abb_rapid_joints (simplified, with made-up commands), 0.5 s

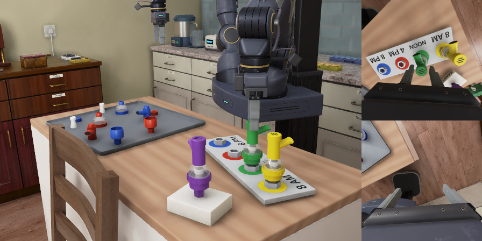R joints 11 -1 9 109 -21 73 4, 351 -294 237, 0 0 -100, 0 -100 0, 110. L joints 51 24 -3 75 -11 65 110, 328 626 136, 0 0 -100, 34 94 0, 40. Torso joints 534. Base. Camera 707 1430 421, -24 -92 -30, -97 26 -3
T_ROB_R: MoveAbsJ [11.3,-1.2,9.1,108.9,-20.8,72.6,4.3], v10, fine, tool0;
T_ROB_R: g_MoveTo 110.0;
T_ROB_L: MoveAbsJ [50.7,23.8,-3.5,74.9,-11.3,65.4,109.6], v10, fine, tool0;
T_ROB_L: g_MoveTo 40.1;
Set_torso [534.2];
Set_base [0.0,0.0,0.0];

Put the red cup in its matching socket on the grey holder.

T_ROB_L: MoveAbsJ [46.1,18.5,-1.3,77.2,-14.0,70.0,111.3], v150, fine, tool0;
T_ROB_L: g_MoveTo 54.1;
Set_base [-0.2,0.1,0.0];
